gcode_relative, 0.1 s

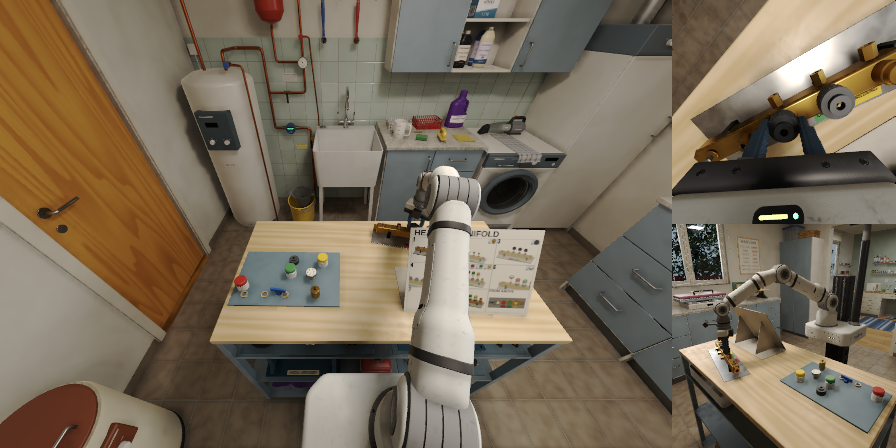R 730 -193 86, 0 -1 -100, -60 -80 0, 38. Base. Head 0 42. Camera 7 150 753, 74 0 -67, 0 -100 0

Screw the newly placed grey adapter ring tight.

G91 G1 X0.0 Y0.0 Z0.0 A0.2 B0.2 C-11.9 S0.0
